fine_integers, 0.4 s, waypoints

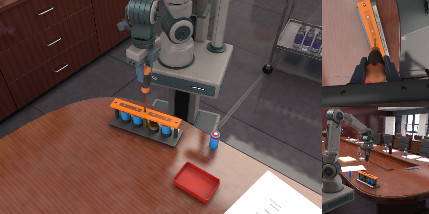R 434 7 1028, -1 -1 -100, -96 28 0, 31. Camera 1170 320 1682, -67 -23 -71, -33 94 0
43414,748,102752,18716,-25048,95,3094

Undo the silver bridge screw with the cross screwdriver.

43033,622,102603,28121,-13817,29,2153
